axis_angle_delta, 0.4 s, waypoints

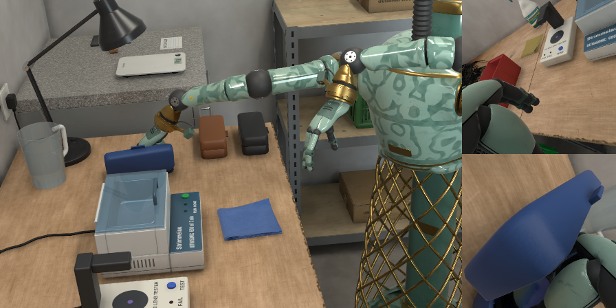R 418 -571 23, -19 -16 -97, 84 -54 -7, 35, tips 13 6 105, 13 70 106, 6 38 54. L 430 -22 218, 0 0 -100, -100 0 0, 81, tips 13 10 103, 18 -89 104, 3 -89 105. Camera 1432 664 867, -65 -60 -47, -66 75 -6

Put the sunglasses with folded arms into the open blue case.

right position: 0.0 0.0 -0.1; gripper: 3.2; thumb: 0.1 0.0 0.0; index: 0.0 -0.1 0.0; middle: 0.0 0.0 0.0
left position: 0.0 0.0 0.0; rotation: -0.72 -0.67 -0.17 0.1
